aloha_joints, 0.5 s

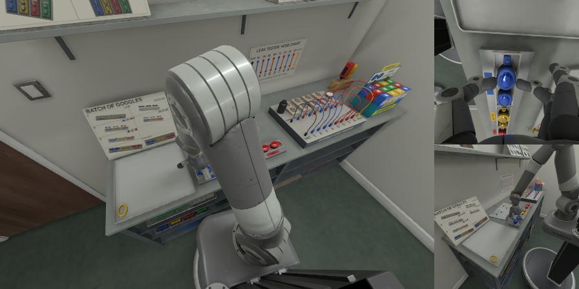R joints -43 20 -22 133 -15 34 10, 428 104 871, 6 -16 -98, 99 17 3, 35, tips 0 -31 158, 30 94 176, 0 28 160, -30 95 176. Torso joints 730. Base. Camera 14 139 1593, 61 -15 -78, -24 -97 0
[-0.752, 0.342, -0.378, 2.325, -0.257, 0.588, 0.172, 0.23, 0.000, -0.031, 0.158, 0.030, 0.094, 0.176, 0.000, 0.028, 0.160, -0.030, 0.095, 0.176, 0.730, 0.000, 0.000, 0.000]

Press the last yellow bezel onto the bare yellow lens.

[-0.807, 0.303, -0.306, 2.283, -0.328, 0.675, 0.053, 0.28, 0.000, -0.034, 0.158, 0.030, 0.120, 0.161, 0.000, 0.031, 0.160, -0.030, 0.117, 0.163, 0.730, 0.000, 0.000, 0.000]
